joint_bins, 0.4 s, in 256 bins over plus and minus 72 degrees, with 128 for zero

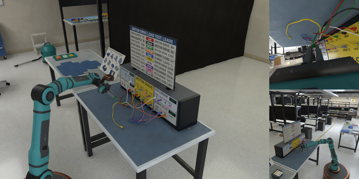R joints -24 13 93 -57 80 103, 800 129 147, 35 -74 -57, 90 43 -1, 11. Camera -125 -1305 1070, 56 69 -46, 77 -64 -2

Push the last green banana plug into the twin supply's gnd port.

124 126 128 126 108 113 0
